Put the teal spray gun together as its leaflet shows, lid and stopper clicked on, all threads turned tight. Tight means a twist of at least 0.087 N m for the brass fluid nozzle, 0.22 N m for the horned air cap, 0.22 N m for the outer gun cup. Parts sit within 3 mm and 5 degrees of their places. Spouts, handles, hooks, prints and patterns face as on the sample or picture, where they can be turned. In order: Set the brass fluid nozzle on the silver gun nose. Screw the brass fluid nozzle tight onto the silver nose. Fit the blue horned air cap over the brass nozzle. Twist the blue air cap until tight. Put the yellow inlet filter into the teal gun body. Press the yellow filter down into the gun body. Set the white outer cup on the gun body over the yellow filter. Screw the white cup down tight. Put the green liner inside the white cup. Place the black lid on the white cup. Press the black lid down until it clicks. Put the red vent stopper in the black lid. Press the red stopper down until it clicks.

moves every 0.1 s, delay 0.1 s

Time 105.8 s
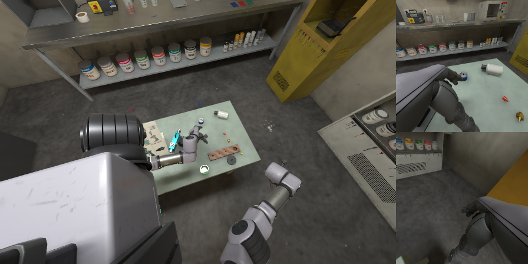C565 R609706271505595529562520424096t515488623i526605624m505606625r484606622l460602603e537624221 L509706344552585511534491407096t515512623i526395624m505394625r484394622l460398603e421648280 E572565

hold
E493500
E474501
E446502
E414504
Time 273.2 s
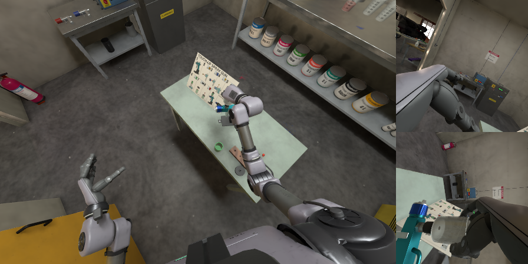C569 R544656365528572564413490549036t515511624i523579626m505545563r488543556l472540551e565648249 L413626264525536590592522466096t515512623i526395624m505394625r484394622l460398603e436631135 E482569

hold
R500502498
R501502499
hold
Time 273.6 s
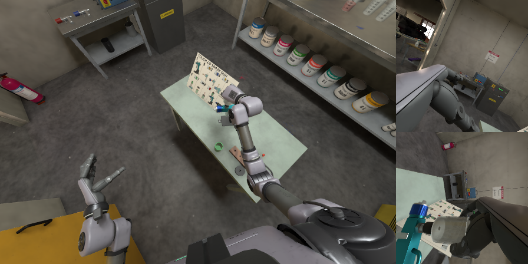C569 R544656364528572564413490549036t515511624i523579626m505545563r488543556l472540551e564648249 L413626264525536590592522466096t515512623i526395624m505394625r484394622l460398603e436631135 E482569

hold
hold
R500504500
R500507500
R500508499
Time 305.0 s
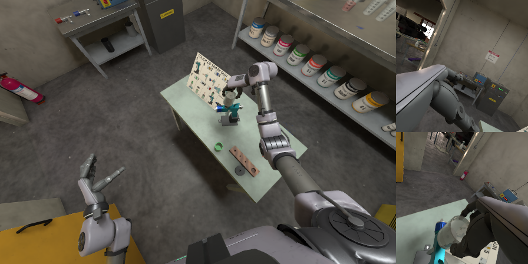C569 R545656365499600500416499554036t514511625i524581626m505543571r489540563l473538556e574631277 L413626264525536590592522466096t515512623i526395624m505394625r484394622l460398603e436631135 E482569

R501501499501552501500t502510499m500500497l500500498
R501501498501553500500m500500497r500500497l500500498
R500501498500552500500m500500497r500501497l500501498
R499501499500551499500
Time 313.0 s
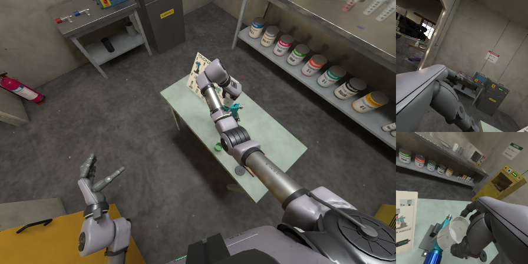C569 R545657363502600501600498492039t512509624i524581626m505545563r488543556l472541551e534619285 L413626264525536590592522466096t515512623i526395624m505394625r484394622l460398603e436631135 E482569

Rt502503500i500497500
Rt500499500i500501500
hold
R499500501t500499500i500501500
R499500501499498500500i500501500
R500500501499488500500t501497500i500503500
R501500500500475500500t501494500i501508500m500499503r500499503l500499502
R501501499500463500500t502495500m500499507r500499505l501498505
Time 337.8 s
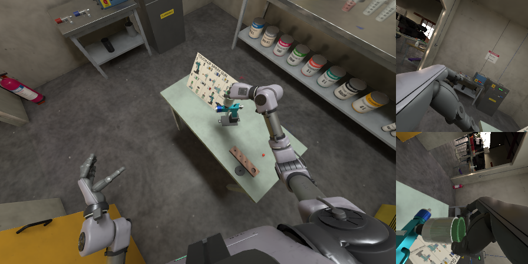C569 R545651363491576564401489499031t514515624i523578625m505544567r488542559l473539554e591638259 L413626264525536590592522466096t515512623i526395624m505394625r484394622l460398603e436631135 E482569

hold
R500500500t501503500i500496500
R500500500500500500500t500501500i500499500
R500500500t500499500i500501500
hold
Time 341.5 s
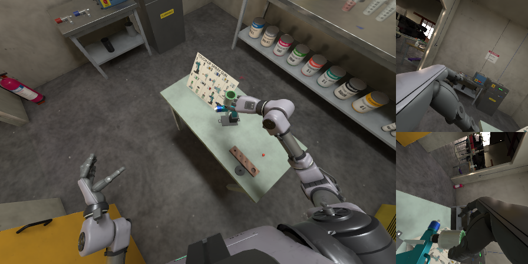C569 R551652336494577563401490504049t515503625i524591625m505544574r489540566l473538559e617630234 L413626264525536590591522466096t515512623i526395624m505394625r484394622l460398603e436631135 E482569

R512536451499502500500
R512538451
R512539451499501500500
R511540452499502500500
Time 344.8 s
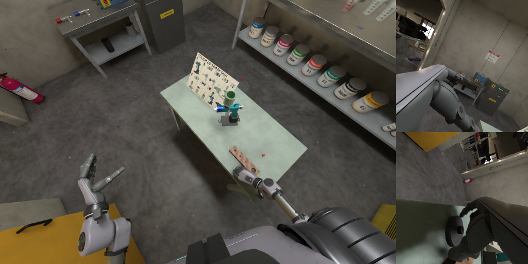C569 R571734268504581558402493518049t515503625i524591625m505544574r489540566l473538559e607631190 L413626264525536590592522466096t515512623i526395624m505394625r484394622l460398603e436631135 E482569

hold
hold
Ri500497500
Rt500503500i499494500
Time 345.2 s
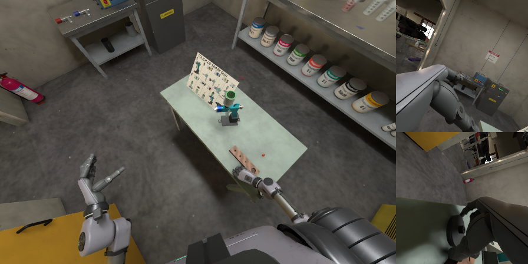C569 R571735268504581558402493518048t515503625i524590625m505544574r489540566l473538559e607631190 L413626264525536590592522466096t515512623i526395624m505394625r484394622l460398603e436631135 E482569

Ri499494500
Rt500503500i499494500
Rt500503500i499494500
Ri500496500
Rt501509500i500492500m500500498r500500498l500500498
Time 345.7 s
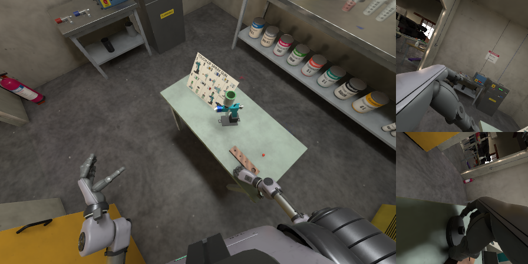C569 R571735268504581558402493518043t515505624i524583625m505544574r489540565l473538559e607631190 L413626264525536590592522466096t515512623i526395624m505394625r484394622l460398603e436631135 E482569

Rt501515500i499487499m500500497r500500497
Ri499486499m500500497l500500497
Rt501515500i499485499m500500497r500500497
R500499500m500500497r500500497l500500498
R500495500m500500497l500500498
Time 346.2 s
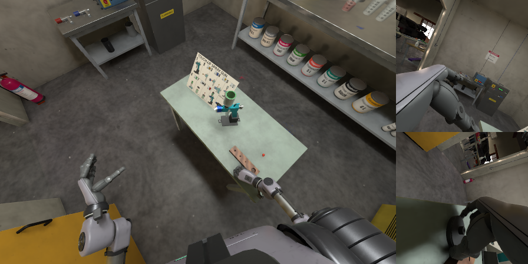C569 R571735268504581558402493518042t514506625i524582626m505544569r489540561l473538556e607631190 L413626264525536590592522466096t515512623i526395624m505394625r484394622l460398603e436631135 E482569

R500489500m500500497r500501497l500500498
R500483500
R500478500t503515499m500500497r500501497l500501498
R499473502500499500500
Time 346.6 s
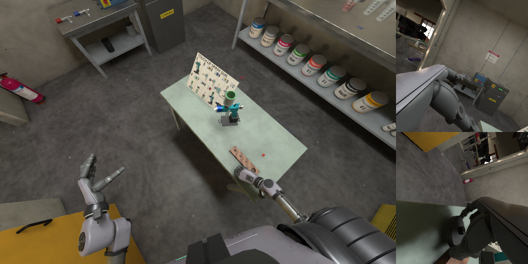C569 R571728268504582558402493518042t514506625i524582626m505544566r488541558l473538554e610628187 L413626264525536590592522466096t515512623i526395624m505394625r484394622l460398603e436631135 E482569

R498469506500498500500m500500497r500501498l500501498
R496462515500497500500
R494457523501496500500
R492454529501496500500i499486498m500501499r500501499l500501499
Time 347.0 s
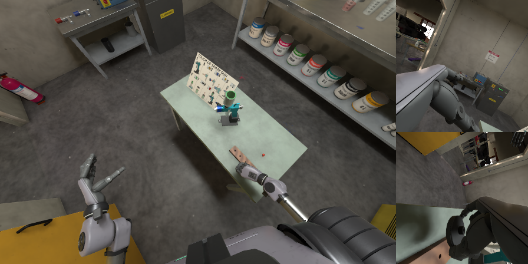C569 R569711274501582558401492513042t515506624i524583626m505544563r488542556l473539552e616622186 L413626264525536590592522466096t515512623i526395624m505394625r484394622l460398603e436631135 E482569

R491453533500496500500
R491454536500496500500
R490454538501496500500
R489456539501496500500
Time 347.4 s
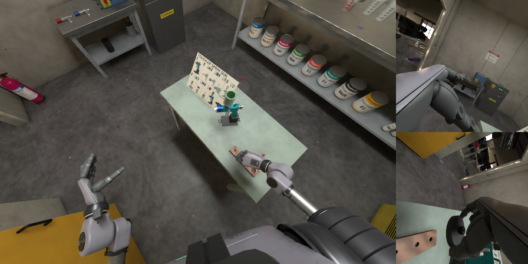C569 R565691289498582558400493506042t515506624i524582626m505545563r488543555l472540551e625618197 L413626264525536590592522466096t515512623i526395624m505394625r484394622l460398603e436631135 E482569

R489456541500495500500
R490458541500495500500
R489459542500495500500
R488461542500496501500
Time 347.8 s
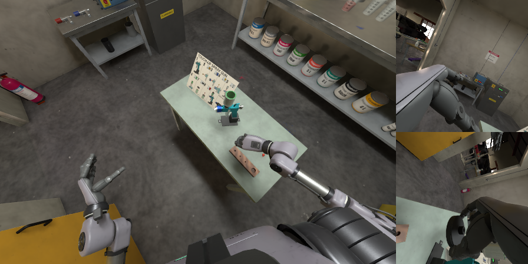C569 R560672307493582557400493499042t515506624i524582626m505545563r488543555l472540551e633613218 L413626264525536590592522466096t515512623i526395624m505394625r484394622l460398603e436631135 E482569

R487461545501495501500
R488463545501495500500
R488465546500495500500
R488467547500495500500
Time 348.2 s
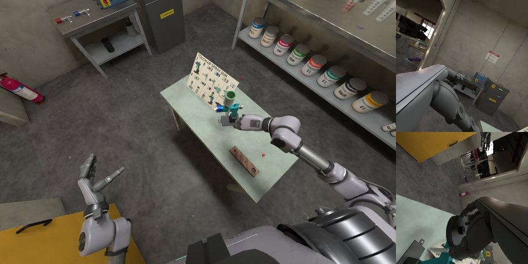C569 R554654330488582557401492490042t515506624i524582626m505545563r488543555l472540551e629617237 L413626264525536590592522466096t515512623i526395624m505394625r484394622l460398603e437631135 E482569

R486467550501494500500
R486470550501494500500
R486473551500494500500
R487481548500494500500
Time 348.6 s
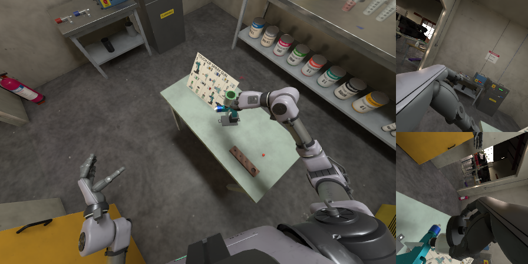C569 R548642352482581555402492481042t515506624i524582626m505545563r488543555l472540551e608628258 L413626264525536590592522466096t515512623i526395624m505394625r484394622l460398603e437631135 E482569

R488490543500494500500
R491503532500495499500
R495512520501497499500
R498515508501498500500
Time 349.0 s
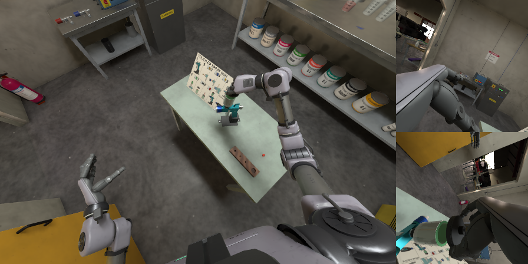C569 R544643363479582554404492474042t515506624i524582626m505545563r488543555l472540551e592629272 L413626264525536590592522466096t515512623i526395624m505394625r484394622l460398603e437632135 E482569

R500512502
hold
R500502500
R500500500
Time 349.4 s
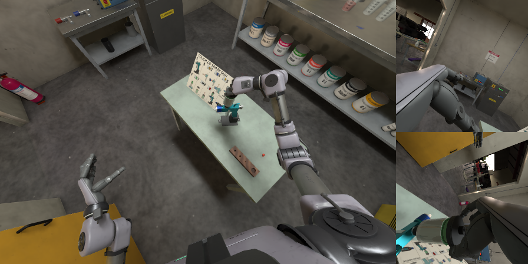C569 R544646364478581554404492473042t515506624i524582626m505545563r488543555l472540551e591630271 L413626264525536590592522466096t515512623i526395624m505394625r484394622l460398603e436631135 E482569

hold
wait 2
R500502500
R500504500500500501500
R500506500
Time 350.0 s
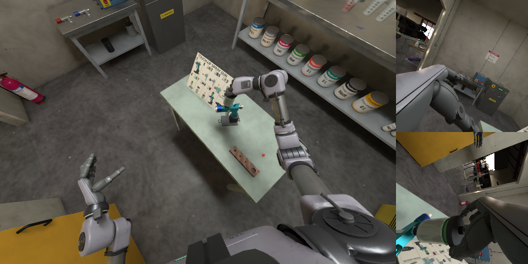C569 R544647364478581554404491473042t515506624i524582626m505545563r488543555l472540551e591630271 L413626264525536590592522466096t515512623i526395624m505394625r484394622l460398603e436631135 E482569

R500507500500500501500
R500507500
R500506500
R500505500
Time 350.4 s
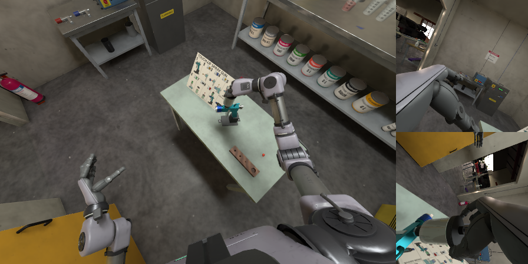C569 R544650364477581554404491473042t515506624i524582626m505545563r488543555l472540551e591631270 L413626264525536590592522466096t515512623i526395624m505394625r484394622l460398603e436631135 E482569

R500505500
R500505500
R500504500
hold
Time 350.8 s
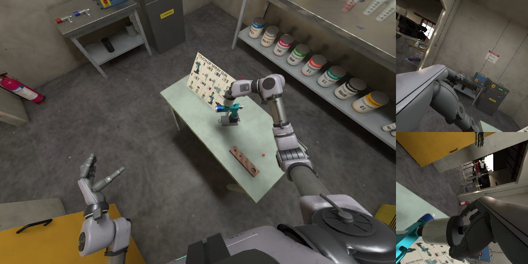C569 R544652364477581554404491473042t514506624i524583626m505545563r488543555l472540551e591631270 L413626264525536590592522466096t515512623i526395624m505394625r484394622l460398603e436631135 E482569

hold
Rt501511500i499489499
Rt501504500i500496500
Rt500499500i500501500
hold
R500500500500501501500t500499500
Ri500501500
R500495498500500500500t500497500i500503500
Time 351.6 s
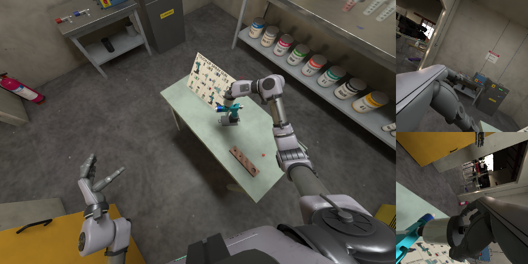C569 R544652364477581555404490474045t514504624i524585626m505545563r488543555l472540551e591632269 L413626264525536590592522466096t515512623i526395624m505394625r484394622l460398603e436631135 E482569

R501490497499500500500t501495500i501508500m500499503r500499503l500499502
R502485498493503502500i501506500m500499506r500497506l500499504
R502483500486506505500t501498500m500500507r500497507l500499504
R502484503478509507500t501501500m500500506r500499506l500499505
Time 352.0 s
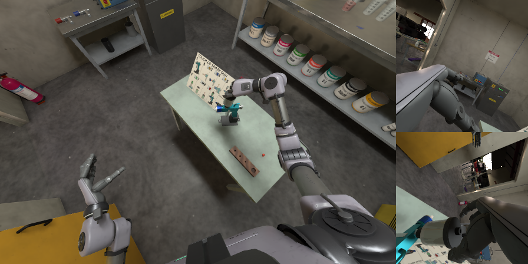C569 R545647363477584549403486478052t515500624i525591626m505544567r489541560l473539554e593629272 L413626264525536590592522466096t515512623i526395624m505394625r484394622l460398603e436631135 E482569

R502487506472511508500m500500505r500500505l500499504
R501489508471511509500t500501500m500500504l500499503
R501490508472511509500l500500502
R501493506478509507500l500500501
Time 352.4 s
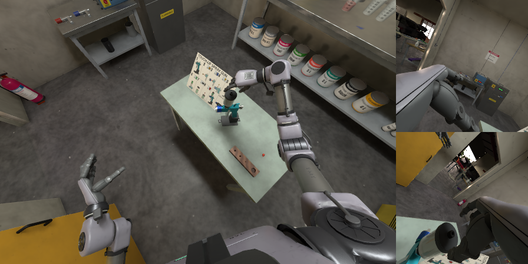C569 R545642364471594516405470503051t515501624i525592626m505544573r489540566l473538559e589622282 L413626264525536590592522466096t515512623i526395624m505394625r484394622l460398603e436631135 E482569

R501495505484506504500
R500497502492503502500
hold
hold
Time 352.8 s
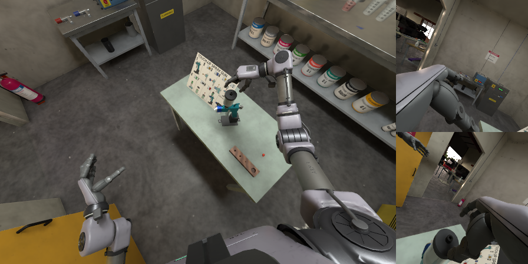C569 R545640365466594500407466517051t515501624i525592626m505544574r489540566l473538559e587619285 L413626264525536590592522466096t515512623i526395624m505394625r484394622l460398603e436631135 E482569

hold
hold
Rt517510502i501509498m500499506r500500502
Rt543532495i503527492m500510532r500499516l500499506
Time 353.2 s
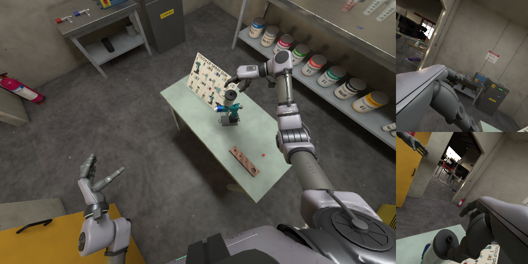C569 R545640365466594500407466517050t519503625i525594625m505543575r489540566l473538559e587619285 L413626264525536590592522466096t515512623i526395624m505394625r484394622l460398603e436631135 E482569

Rt555558479i504538483m500554551r499525547l499507528
Rt537574460i504534480m500598528r494576546l492543544
Rt501571455i502521484m500596493r492597516l484579522
Rt484545471i501510491m500556475r493578483l484575495
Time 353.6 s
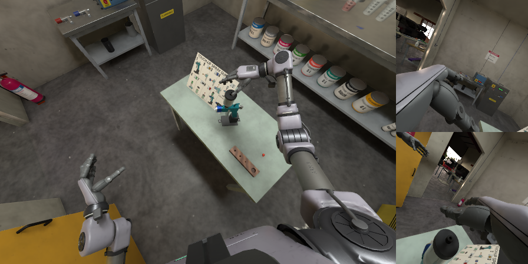C569 R545640365466594500407466517038t576581587i529635605m505634618r484609619l465579605e587619285 L413626264525536590592522466096t515512623i526395624m505394625r484394622l460398603e436631135 E482569

Rt483521488i501507493m500511492r497528486l492535487
Rt491503501i499494506m500494505r499506495l498508494
Rt494488509i496464524m500453521r502480512l501495504
Rt489473512i493430528m500411500r507430512l508463513
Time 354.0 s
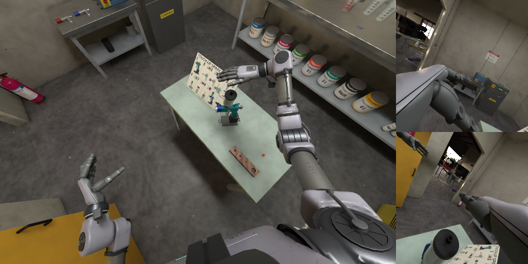C569 R545640365466594500407466517018t557598580i528629611m505634618r481634607l457616592e587619285 L413626264525536590592522466096t515512623i526395624m505394625r484394622l460398603e436631135 E482569

Rt478460508i492421514m500412467r508406478l515428495
Rt468457497i495447501m500446452r505429453l513433467
Rt474468494r502472454l507463457
Rt486483496i499494498
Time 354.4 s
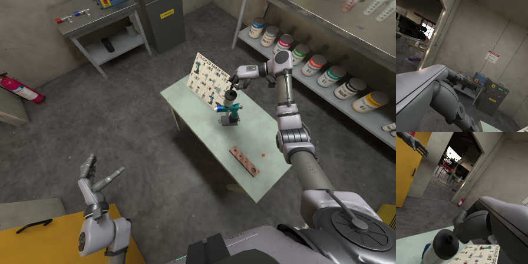C569 R545640365466594500407466517000t528550585i521552626m505544580r489540574l473539569e587619285 L413626264525536590592522466096t515512623i526395624m505394625r484394622l460398603e436631135 E482569

Rt496497497i500497499m500499494r500500492
R501501500t498498498i500496499m500500496l500500497
R501505500i500496499
R500509500i500496499l500500499
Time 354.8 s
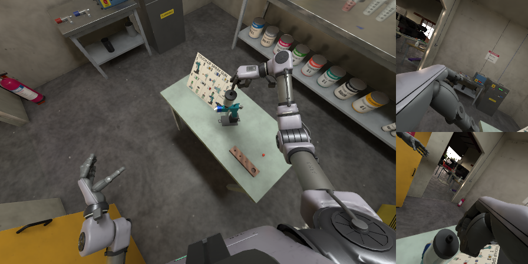C569 R546641365466594500407466517000t522545581i520548625m505543575r489540566l473538560e587619285 L413626264525536590592522466096t515512623i526395624m505394625r484394622l460398603e436631135 E482569

R500514500i500499500
R500516500
R500514499
R500510499
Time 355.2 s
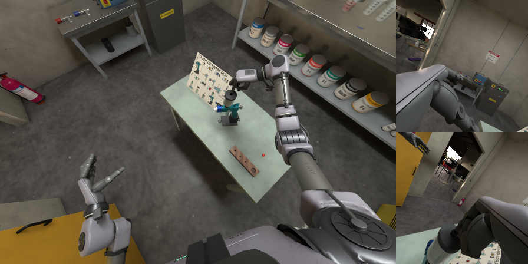C569 R545647365466594500407466517000t521545581i520547625m505543575r489540566l473538559e586620284 L413626264525536590592522466096t515512623i526395624m505394625r484394622l460398603e436631135 E482569

R501509498
R501513496499500500500
R501517495
R501520493
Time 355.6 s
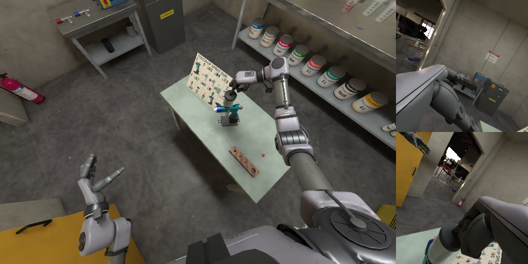C569 R546648365465593500408465516000t521544581i521549625m505543575r489540566l473538559e587621283 L413626265525535590592522466096t515512623i526395624m505394625r484394622l460398603e437632134 E482569

R500521493i500498499
R500523492
R499523492
hold
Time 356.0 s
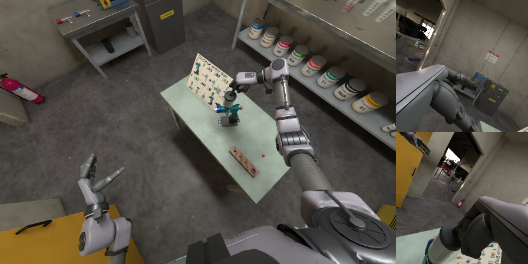C569 R546648365464593501408464516000t521544580i521549625m505543575r489540566l473538559e587621283 L413627265525535590592522466096t515512623i526395624m505394625r484394622l460398603e437632134 E482569

hold
R500520493
R499516494
R498510496
R498503498i500498499
R499494499
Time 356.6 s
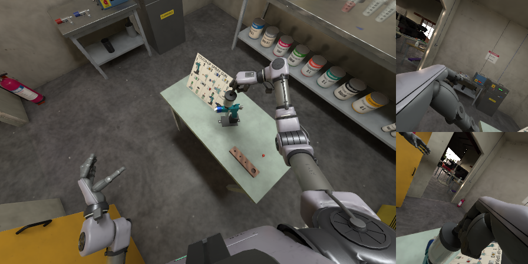C569 R546648365465593500408465517000t521544580i520547625m505543575r489540566l473538559e587621284 L413626264525535590592522466096t515512623i526395624m505394625r484394622l460398603e436632134 E482569

R499485501
R500480502i500500501
R500483501
R500491500i500502501
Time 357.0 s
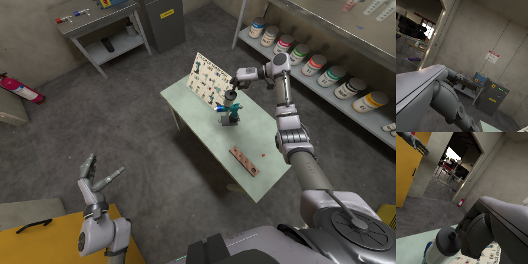C569 R545642365466594500407466517000t521544580i520545624m505543575r489540566l473538559e587619285 L413626264525536590592522466096t515512623i526395624m505394625r484394622l460398603e436631135 E482569

R500497500i500501501
Ri500501501
R500500500
hold
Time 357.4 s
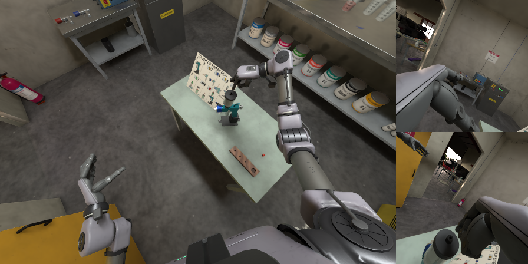C569 R545640365466594499407466517000t521544580i520547624m505543575r489540566l473538559e587619285 L413626264525536590592522466096t515512623i526395624m505394625r484394622l460398603e436631135 E482569

Rt500500508i501509503
Rt498491529i503527505
Rt495467542i504545502
Rt495449533i505546498
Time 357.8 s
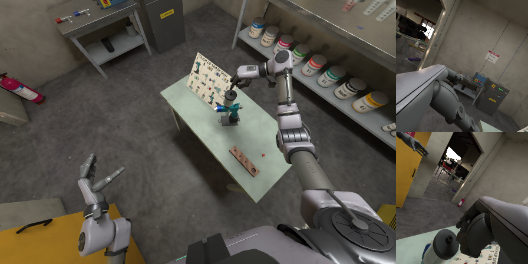C569 R545640365466594499407466517022t518526618i524583629m505543575r489540566l473538559e587619286 L413626264525536590592522466096t515512623i526395624m505394625r484394622l460398603e436631135 E482569

Rt496455514i503531495
Rt498473499
hold
hold
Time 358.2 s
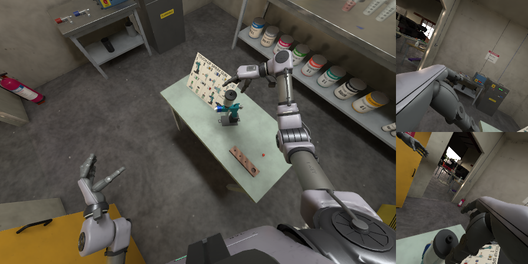C569 R545640365466594499407466517069t515490623i526604625m505543575r489540566l473538559e587619286 L413626264525536590592522466096t515512623i526395624m505394625r484394622l460398603e436631135 E482569

hold
R501501499t500501501i500499501
R507508493499502499500t500509501i499492501
R516516485499503498500t501513501i499489501
R526525476498504498500i499488500
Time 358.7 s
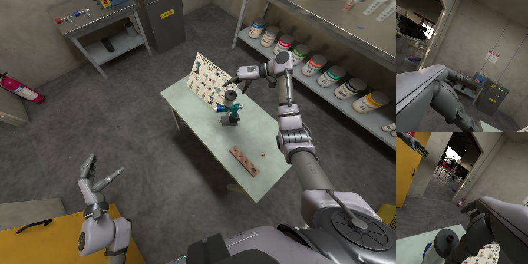C569 R548643363467594499407467519064t515492624i525599626m505543575r489540566l473538559e591621281 L413626264525536590592522466096t515512623i526395624m505394625r484394622l460398603e436631135 E482569

R533529470497506498500t500509501i499490496
R537532466497507497500i499490491
R537533466497507497500t499502496i499490487
R538535466496507497500t500505492i499491488
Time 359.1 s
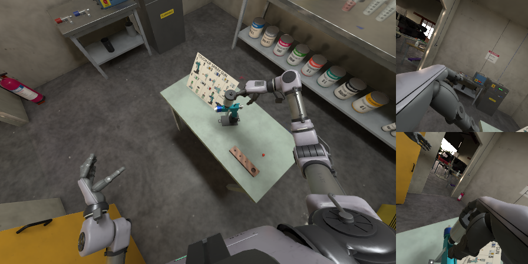C569 R562655350471596499408472528044t515504625i524583619m505543575r489540566l473538559e611622264 L413626264525536590591522466096t515512623i526395624m505394625r484394622l460398603e436631135 E482569

R539535465496507497500t500508488i499491493
R537535467496507497500t500509486i499490497
R538537467496507497500t500509491i499495500
R537538467496508497500t500510495i499495500
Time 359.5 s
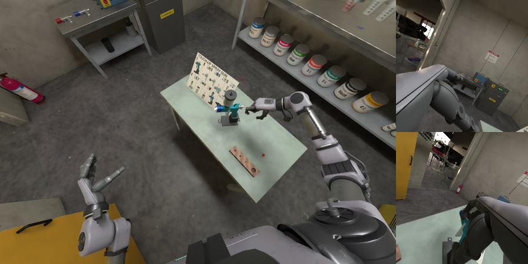C569 R581673333475597495411479541026t515515610i523570610m505543575r489540566l473538559e627615250 L413626264525536590591522466096t515512623i526395624m505394625r484394622l460398603e436631135 E482569

R536539467497508496500t500505500i500499500
R534539469497507497500t501502499i500495499m500500499r500500499l500500499
R534541470496507497500i500499500m500500499r500500501l500499500
R533543470496507496500t500503499m500501500r500500501
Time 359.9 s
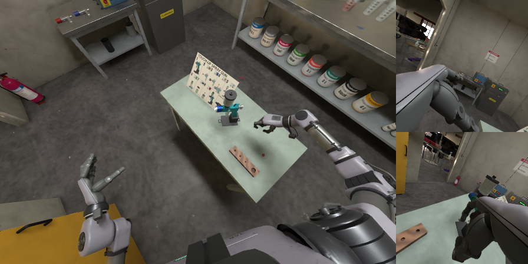C569 R597691319479598493416486552019t516521608i523567609m505543574r489540566l473538559e633610241 L413626264525536590592522466096t515512623i526395624m505394625r484394622l460398603e436631135 E482569

R531543470496507496500t500502500i500499500m500500501r500500501
R531546470496507496500t500505499i500496498m500500498r500500498l500501499
R530546472497507496500t500502500i500501500m500499500r500500499l500501500
R527547474497507496500
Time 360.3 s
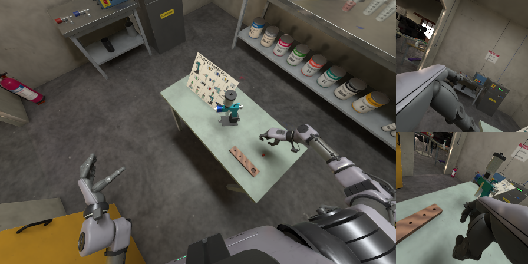C569 R609708307483598490421493560015t516524608i523565608m505544573r489540565l473538559e630616235 L413626264525536590592522466096t515512623i526395624m505394625r484394622l460398603e436631135 E482569

R522545478497507496500m500500501r500500501
R515539484497506497500
R508529489497505498500
R503515495498503498500
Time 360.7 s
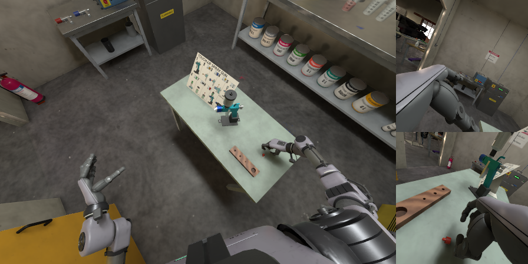C569 R618728298486598486427499569016t516525608i523568609m505543574r489540566l473538559e621626236 L413626264525536590592522466096t515512623i526395624m505394625r484394622l460398603e436631135 E482569

R501504499
hold
hold
R500505500
